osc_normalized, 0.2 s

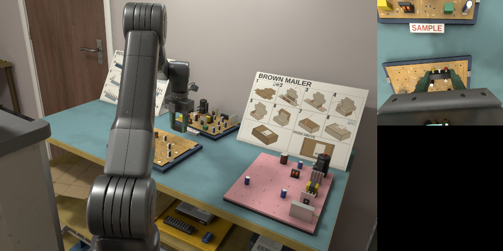R 616 249 74, 0 0 -100, -7 -100 0, 48. Base. Camera -286 -362 568, 77 49 -41, 54 -84 3

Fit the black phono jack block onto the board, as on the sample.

[0.000, -0.001, -0.009, -0.001, 0.008, 0.000, 0.26, 0.000, 0.000, 0.000]
